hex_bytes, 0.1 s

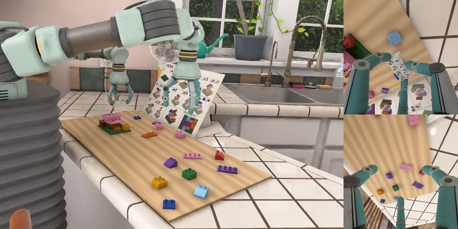R 57 249 966, 0 100 0, 97 0 -23, 107, tips 0 -64 147, 52 30 147, -51 30 147. L -240 353 1369, 0 100 1, -52 -1 86, 48, tips 0 20 141, 37 -10 145, -37 -10 145. Base. Camera 442, 1 28 96, 100 -5 0

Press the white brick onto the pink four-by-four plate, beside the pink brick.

8008008008008008005E180081B8007DE7ED7FF8287E07FF80977A7BA7FE7FBA0EC3A800800800800800800800800800800800800
